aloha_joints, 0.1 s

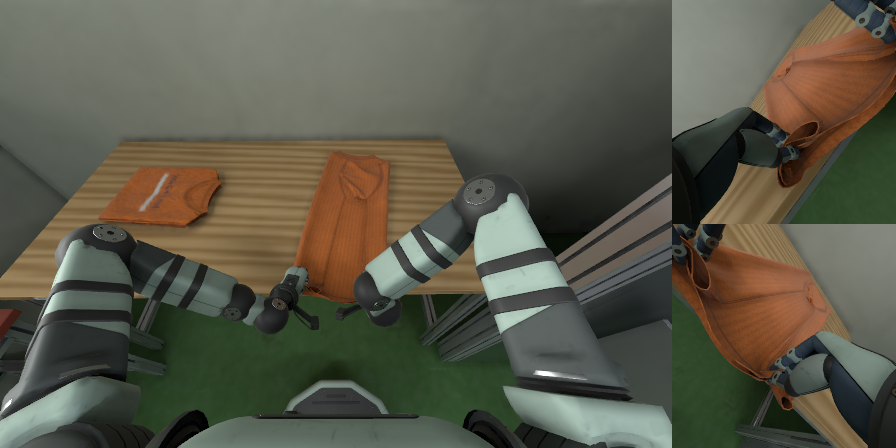R joints 100 5 47 125 68 49 31, 399 -78 38, 3 0 -100, 100 0 3, 0, tips 12 30 104, 18 39 105, 3 41 106, -11 39 102. L joints 87 34 43 127 -4 71 -63, 424 91 35, 24 -6 -97, -95 19 -25, 0, tips 12 -31 105, 17 -43 106, 5 -43 106, -11 -39 103. Torso joints 763. Base. Head 0 52. Camera 129 3 689, 61 0 -79, 0 -100 0
[1.525, 0.594, 0.750, 2.211, -0.076, 1.244, -1.100, 0.00, 0.012, -0.031, 0.105, 0.017, -0.043, 0.106, 0.005, -0.043, 0.106, -0.011, -0.039, 0.103, 1.744, 0.091, 0.823, 2.175, 1.195, 0.851, 0.548, 0.00, 0.012, 0.030, 0.104, 0.018, 0.039, 0.105, 0.003, 0.041, 0.106, -0.011, 0.039, 0.102, 0.763, 0.000, 0.000, 0.000, -0.001, 0.906]

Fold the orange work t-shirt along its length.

[1.669, 0.267, 0.344, 2.202, -0.514, 1.352, -1.028, 0.00, 0.019, -0.073, 0.079, 0.016, -0.018, 0.092, 0.004, -0.030, 0.098, -0.011, -0.039, 0.102, 1.721, 0.065, 0.812, 2.176, 1.214, 0.871, 0.583, 0.00, 0.018, 0.068, 0.081, 0.014, 0.016, 0.090, 0.005, 0.027, 0.098, -0.011, 0.039, 0.102, 0.763, 0.000, 0.000, 0.000, 0.002, 0.907]
